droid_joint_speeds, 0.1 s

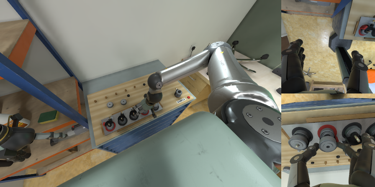R joints 86 51 -111 136 -69 -34 80, 386 -197 940, 26 5 -96, -2 100 4, 45, tips 0 -33 145, 23 89 139, 0 30 146, -23 89 139. L joints 138 68 -129 142 -81 15 -111, 347 313 1105, 0 0 -100, 0 -100 0, 126, tips 0 76 145, 23 -74 147, 0 -74 147, -23 -74 147. Torso joints 833. Base. Camera 120 -31 1549, 52 -25 -81, -43 -90 0

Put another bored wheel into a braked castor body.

[0.00, 0.00, 0.00, 0.00, 0.00, 0.00, 0.00, 0.76, 0.000, 0.000, 0.000, 0.000, 0.000, 0.000, 0.000, 0.000, 0.000, 0.000, 0.000, 0.000, 0.00, 0.00, 0.00, 0.00, 0.00, 0.00, 0.00, 0.00, 0.000, 0.000, 0.000, 0.000, 0.000, 0.000, 0.000, 0.000, 0.000, 0.000, 0.000, 0.000, 0.000, 0.000, 0.000, 0.00]
